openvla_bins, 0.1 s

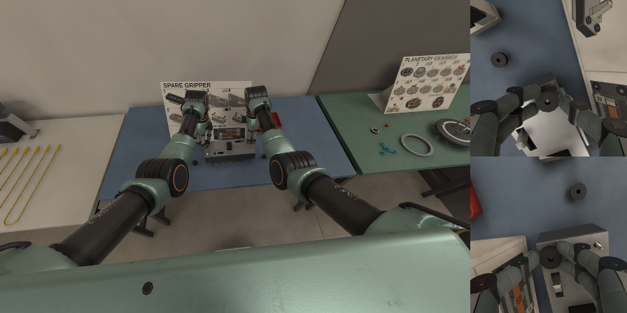R 75 -93 816, 0 55 84, -4 84 -54, 20, tips 0 -19 146, 12 18 147, -12 19 147. L -134 -73 803, 0 54 84, 37 -78 50, 21, tips 0 20 146, 12 -17 146, -12 -19 146. Base. Camera 1530, 0 -54 -84

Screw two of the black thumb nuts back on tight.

129 128 128 128 151 163 5 128 136 125 128 122 126 128 122 126 128 128 128 129 152 164 23 128 123 126 128 134 127 128 134 126 128 128 128
